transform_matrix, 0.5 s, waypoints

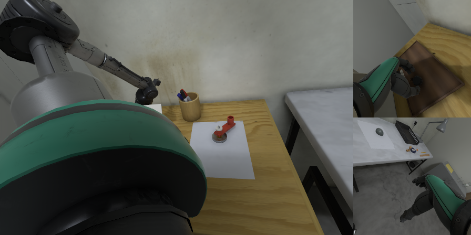R 409 -330 265, 0 0 -100, 100 0 0, 96, tips 15 -12 123, 21 106 124, 4 106 125, -13 107 122, -28 104 102. L 128 705 28, -1 0 -100, 76 -65 0, 46, tips 15 -16 124, 24 -77 126, 6 -77 125, -10 -40 66, -22 -39 60. Base. Head 67 32. Camera 129 83 462, 20 78 -59, 90 -39 -20
right matrix: 0.000 1.000 -0.001 0.409 1.000 0.000 0.000 -0.330 0.000 -0.001 -1.000 0.265; gripper: 0.096; thumb: 0.015 -0.012 0.123; index: 0.021 0.106 0.124; middle: 0.004 0.106 0.125; ring: -0.013 0.107 0.122; little: -0.028 0.104 0.102
left matrix: 0.652 0.758 -0.006 0.128 0.758 -0.652 -0.001 0.705 -0.004 -0.004 -1.000 0.028; gripper: 0.046; thumb: 0.015 -0.016 0.124; index: 0.024 -0.077 0.126; middle: 0.006 -0.077 0.125; ring: -0.010 -0.040 0.066; little: -0.022 -0.039 0.060
base: 0.000 0.000 0.000
head: 1.175 0.560

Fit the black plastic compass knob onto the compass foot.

right matrix: -0.001 1.000 0.000 0.409 1.000 0.001 0.000 -0.331 0.000 0.000 -1.000 0.265
left matrix: 0.652 0.758 -0.006 0.128 0.758 -0.652 0.001 0.705 -0.004 -0.005 -1.000 0.007; gripper: 0.029; thumb: 0.015 -0.024 0.124; index: 0.024 -0.065 0.126; middle: 0.006 -0.067 0.125; ring: -0.010 -0.040 0.067; little: -0.021 -0.040 0.059
